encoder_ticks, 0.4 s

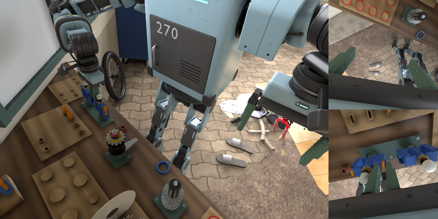R joints 64 50 -76 126 66 -92 81, 319 -201 931, 0 0 -100, -14 -99 0, 13. L joints -10 107 27 126 109 -88 42, 307 380 1149, 0 0 -100, 0 -100 0, 110. Torso joints 519. Base. Camera 626 336 1427, -60 -40 -69, -62 78 8
2777,2617,1180,3487,2801,997,2973,13,1937,3267,2356,3484,3286,1049,2530,110,519,0,0,2048

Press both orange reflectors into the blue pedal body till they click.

2849,2588,1231,3439,2888,939,2943,55,1937,3266,2355,3484,3286,1048,2530,110,519,0,0,2048
